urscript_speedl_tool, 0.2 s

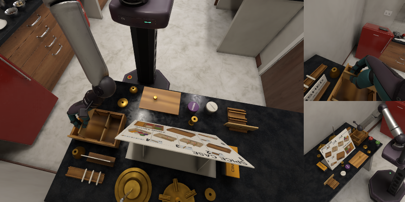R -295 565 165, -11 90 -42, -99 -4 16, 1, tips 15 38 124, 23 54 125, 6 54 125, -10 42 56, -22 42 51. Base. Camera 699, 0 90 45, 100 0 0

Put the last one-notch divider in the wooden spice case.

speedl(in_tool([0.000, 0.004, 0.005, 0.00, 0.00, 0.00]), a=5)
rq_move(255)
set_thumb([0.000, 0.000, 0.000])
set_index([0.000, 0.000, 0.000])
set_middle([0.000, 0.000, 0.000])
set_ring([0.000, 0.000, 0.000])
set_little([0.000, 0.000, 0.000])
set_base([0.000, 0.000, 0.00])
